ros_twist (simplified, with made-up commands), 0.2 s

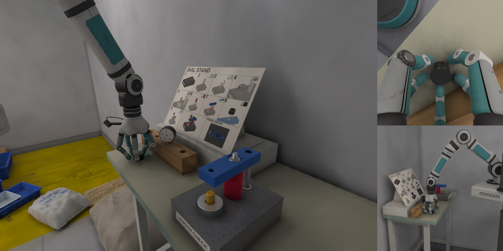R 463 306 20, 0 0 -100, 97 23 0, 52, tips 0 -31 147, 32 -10 147, 21 28 147, -21 29 146, -32 -10 147. Camera 470 -358 342, 26 91 -32, 96 -29 -2

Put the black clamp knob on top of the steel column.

twist: {linear: {x: 0.010, y: 0.004, z: 0.004}, angular: {x: 0.00, y: 0.00, z: 0.00}}
gripper: {position: 0.043}
thumb: {thumb_x: 0.000, thumb_y: 0.021, thumb_z: 0.000}
index: {index_x: -0.016, index_y: 0.001, index_z: 0.000}
middle: {middle_x: -0.013, middle_y: -0.016, middle_z: 0.000}
ring: {ring_x: 0.008, ring_y: -0.007, ring_z: 0.000}
little: {little_x: 0.023, little_y: 0.008, little_z: 0.000}
